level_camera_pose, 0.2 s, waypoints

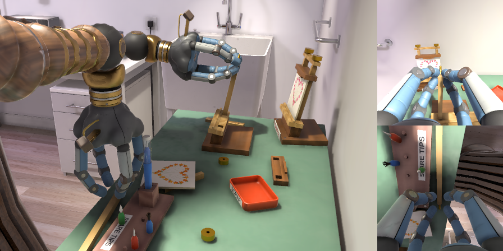R -151 421 679, 1 100 0, -58 0 81, 32, tips 0 -26 179, 26 0 179, 0 26 179, -26 0 179. L 125 255 1020, 96 13 -24, -8 -70 -71, 11, tips 0 17 179, 17 3 179, 5 -13 177, -14 6 178. Camera 1283, 0 39 92, 100 -1 0
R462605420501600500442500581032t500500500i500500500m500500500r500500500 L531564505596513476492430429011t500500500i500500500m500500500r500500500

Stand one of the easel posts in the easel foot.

R463607420500600500442499581032 L530566505596516476493430428012i500498500m500498500r498499500
